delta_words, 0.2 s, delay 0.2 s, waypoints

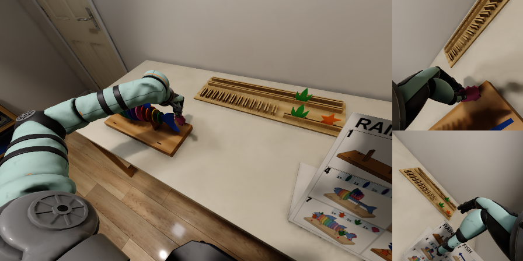R 199 74 143, 0 100 0, 49 0 87, 81, tips 13 -11 103, 18 88 105, 3 89 106. L -124 414 444, -14 99 -2, -39 -7 -92, 1, tips 13 -31 105, 18 -44 106, 4 -47 105. Base. Head 30 37. Camera 1252, -10 76 64, 99 13 0

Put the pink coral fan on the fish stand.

R away 1 tipaway 0t500500499i500501500m500499500 L left 5 down 3 near 9 tipaway 7 tipright 4 close 1t501494498i500500499m500501500
